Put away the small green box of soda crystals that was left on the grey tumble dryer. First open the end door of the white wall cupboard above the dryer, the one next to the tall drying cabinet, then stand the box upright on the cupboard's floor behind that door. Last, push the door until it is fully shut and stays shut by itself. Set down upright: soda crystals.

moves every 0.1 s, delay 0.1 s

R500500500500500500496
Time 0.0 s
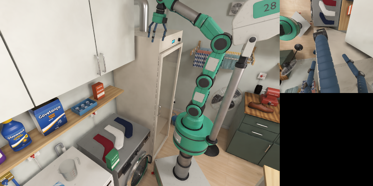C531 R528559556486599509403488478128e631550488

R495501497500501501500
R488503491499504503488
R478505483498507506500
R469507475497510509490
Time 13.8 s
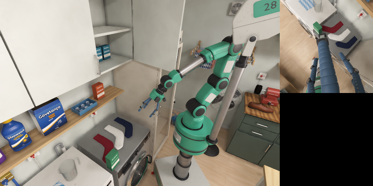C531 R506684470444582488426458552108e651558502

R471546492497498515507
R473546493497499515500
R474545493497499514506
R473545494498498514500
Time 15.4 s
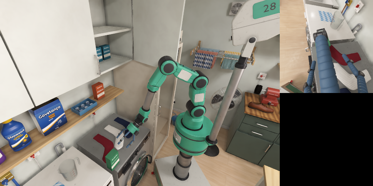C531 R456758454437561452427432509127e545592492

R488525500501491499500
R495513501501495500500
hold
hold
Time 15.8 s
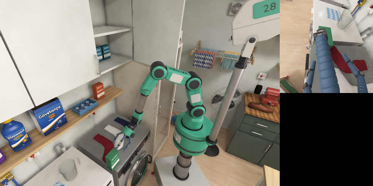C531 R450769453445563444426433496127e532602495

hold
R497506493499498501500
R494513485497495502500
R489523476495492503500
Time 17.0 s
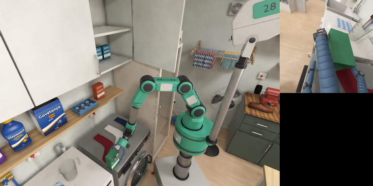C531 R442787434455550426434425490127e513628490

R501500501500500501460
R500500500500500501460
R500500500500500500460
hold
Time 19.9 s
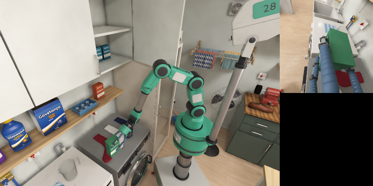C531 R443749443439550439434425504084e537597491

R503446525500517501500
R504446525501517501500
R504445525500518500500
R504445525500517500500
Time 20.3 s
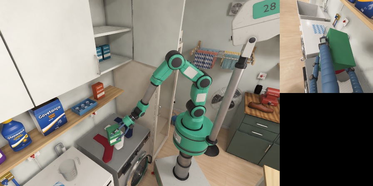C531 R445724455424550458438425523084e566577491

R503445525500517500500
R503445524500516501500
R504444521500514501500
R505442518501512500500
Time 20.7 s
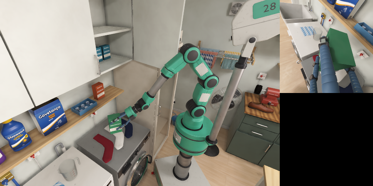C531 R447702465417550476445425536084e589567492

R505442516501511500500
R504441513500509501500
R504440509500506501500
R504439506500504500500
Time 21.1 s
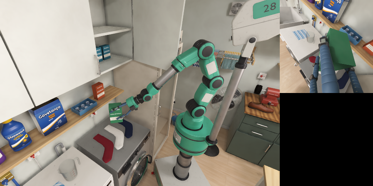C531 R449678471414550487449425543084e611561494

R504439504
R504439502
R504440501
R504439500
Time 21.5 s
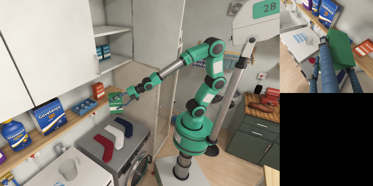C531 R451654472415551488450425544084e627558496

R504440501
R504440502
R504440502500501501500
R504439502500502501500
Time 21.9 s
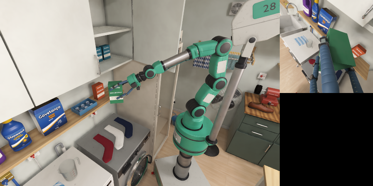C531 R453630472414550488450425544084e638557498

R503441504500505500500
R501442507500509501500
R500449511501514501500
R498456514501517501500
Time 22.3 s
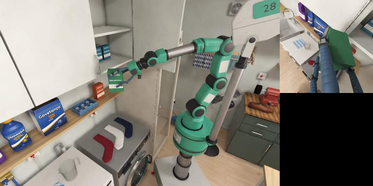C531 R454609475414551497454426549084e642557499

R496466515500519501500
R496475515500520501500
R496480515501521501500
R496481515501520501500
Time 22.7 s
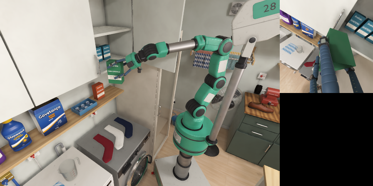C531 R453597481416551521469425559084e639557500

R495483517500520501500
R494484519500520501500
R493486521501520500500
R492487523501520500500
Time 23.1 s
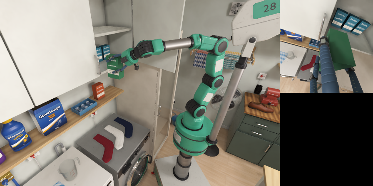C531 R451590489425550544488425565084e629556498

R491488527501519500500
R489489530501519500500
R487491534501519500500
R486494535501518501500
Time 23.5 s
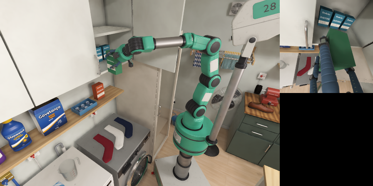C531 R447585500441551562506425566084e615555493

R488497531501514501500
R492498523501510500500
R496498512
R498499504
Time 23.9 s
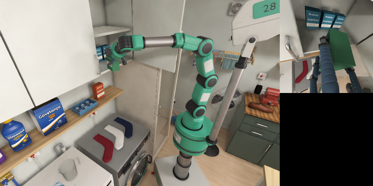C531 R443583512453550572518425564084e602556490

hold
hold
R496500506
R491501515
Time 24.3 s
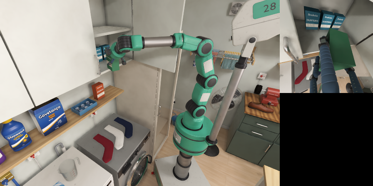C531 R442584513453550573518425564084e600556490

R484501526
R479501533
R476501538
R474501541
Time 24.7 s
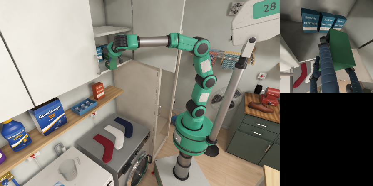C531 R435585524453551572518425564084e596557491

R473501543
R473502543
R475502541
R478504536
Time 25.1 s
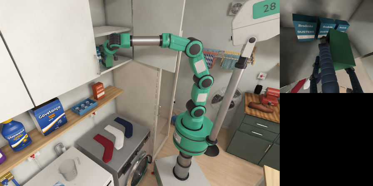C531 R423586542453551572518425564084e586559493

R485508524
R492510513
R498506504
hold
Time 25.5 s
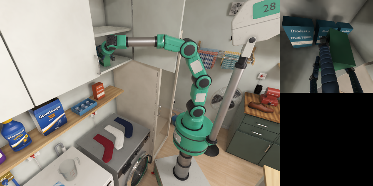C531 R417590551453550573518425564084e580561496

R501500500
hold
R500500500500500500533
hold
hold
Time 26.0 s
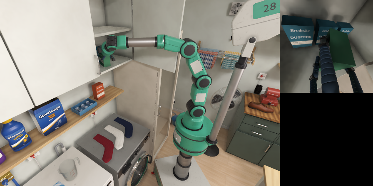C531 R417590551453550573518425563085e580561496

hold
hold
hold
hold
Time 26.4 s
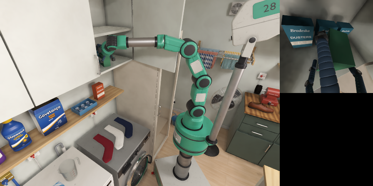C531 R417590551453550573518425564117e580561496

hold
R505498492
R511496483
R518494472
R522492466
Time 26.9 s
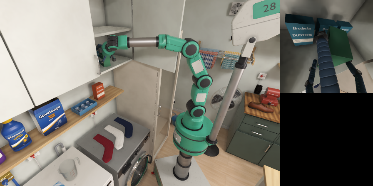C531 R421589545453550573518425563118e584560494

R524492462
R527491461499501500497
R530491462498500499500
R533491465497500499488
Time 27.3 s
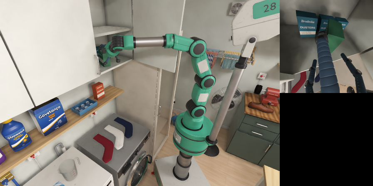C531 R431586531453550573519425564117e591558492

R539491469495500498500
R544492473493499497476
R549491479491498497500
R553491484489498497486
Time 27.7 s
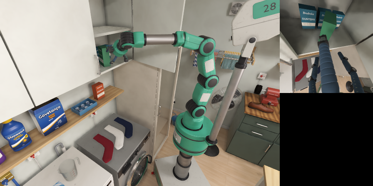C531 R448583518453556568516429569094e605555492

R555491487488498496500
R554492488488498495486
R555492489488498495500
R556492489488499496487
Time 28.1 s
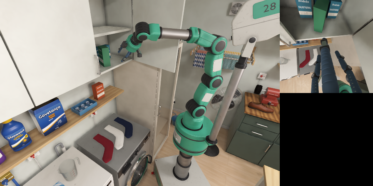C531 R473579512453569556510441580069e630554497

R556491490488499496500
R555491490488499495488
R555492491489499495500
R556492491489499495490
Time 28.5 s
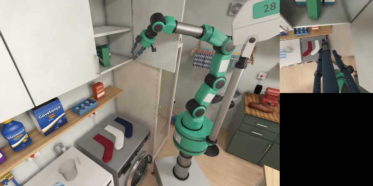C531 R496576508456578543506454589047e648556501

R556491491489499495500
R556491492490499495491
R556492492490499495500
R556491492490499495493
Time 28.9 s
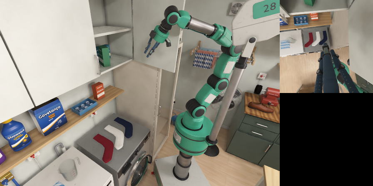C531 R517573505459585533502465594030e661559503

R556491493490499495500
R556492494491500494494
R557491494492500494500
R556491495492500495497
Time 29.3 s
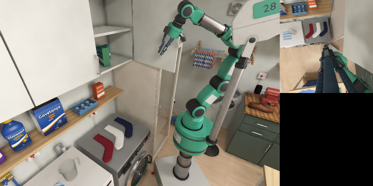C531 R540570503464591521499477597018e676564504

R556492496492500495500
R557492497493500494500
R557492498494501494500
R554492500495501494500
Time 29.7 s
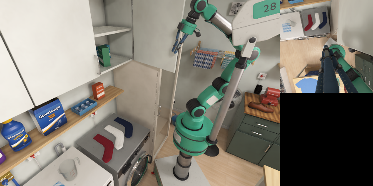C531 R564567501469594512498487599015e689570501

R543492505
R529493510500501497500
R521494513502502498500
R519493516503502499500
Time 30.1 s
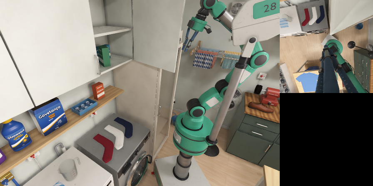C531 R580564504473596509498490600015e697575490

R515493519504502501500
R508494521506502501500
R503495524507502502500
R497495531509502504500
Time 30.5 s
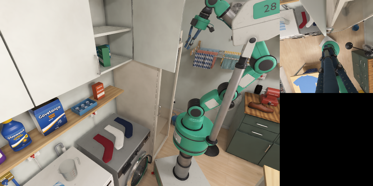C531 R585561513471594516501483599015e695577466

R489494534511502507500
R480494537513502509500
R475496537513502510500
R478497529512501509500
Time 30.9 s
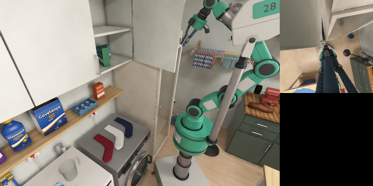C531 R578559525463588529506471596015e689577453

R482497521509501508500
R488497513506501505500
hold
hold
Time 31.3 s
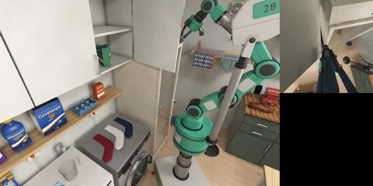C531 R572559533456581538510462592015e690578453

R500500500
hold
hold
hold
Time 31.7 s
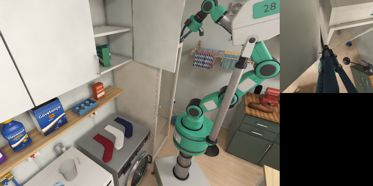C531 R572559533456581539510461592015e691578454

R500500500
R500500501
hold
hold
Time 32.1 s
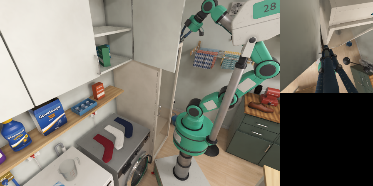C531 R572559533456581539510461592015e691579453

R497500496
R493500493
R491500492
R489500490
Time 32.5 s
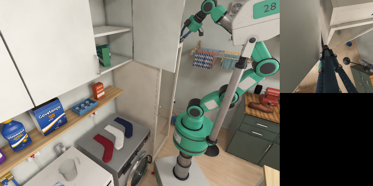C531 R571559531456581539510461592015e695578462

R489500488
R490500489
R488499488
R486500485
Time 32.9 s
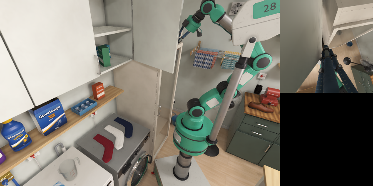C531 R566559526456581539510461592015e699577489

R484500485
R482500483500499501500
R480499481
R476500479500499503500
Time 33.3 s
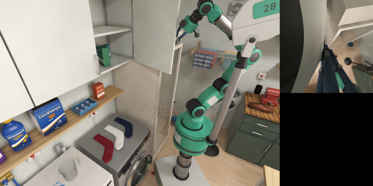C531 R559559520455580539510461591015e696574505

R471500477500499504500
R466501474501498505500
R459501472502498506500
R454501472502498507500
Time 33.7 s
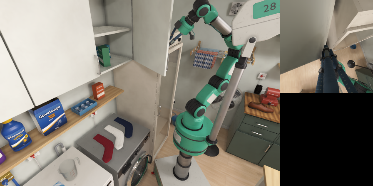C531 R547559510450577540511460591015e685571520

R450500473502498507500
R449500476503497508500
R448501479503497508500
R447500482503497508500
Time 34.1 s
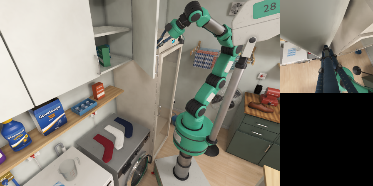C531 R526559499442570542513457589015e671565522

R446500485503497508500
R445500488503497509500
R445500492503498509500
R444500495502498508500
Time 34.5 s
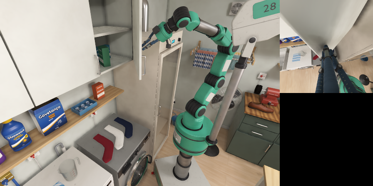C531 R503559492434562542515455588015e660560515

R443500499502498507500
R444500502502498505500
R445499505
R446499507501499502500
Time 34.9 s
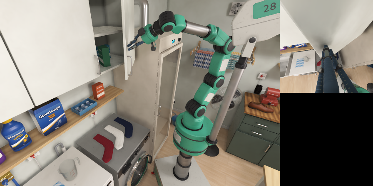C531 R477559492429556543516454587015e643555504

R446499510
R450499513
R456499514
R461499514
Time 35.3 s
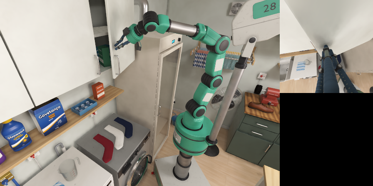C531 R456559496429556542516454587015e627553497

R467498514
R472498514
R476499514
R479499512
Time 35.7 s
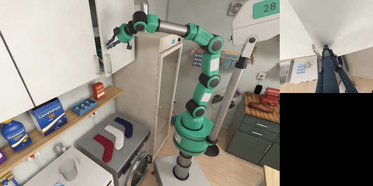C531 R443559501428555542516454587015e616553494

R481499510
R484500509
R486499508
R489499507
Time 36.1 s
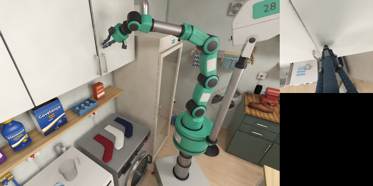C531 R436559504428555542516454587015e611553494

R490500506
R492500504
R496499502
hold
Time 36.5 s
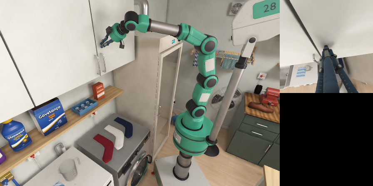C531 R433559506428555542516454587015e608553493

hold
R507501496500500500503
R515501491499500499524
R527501483497499497500
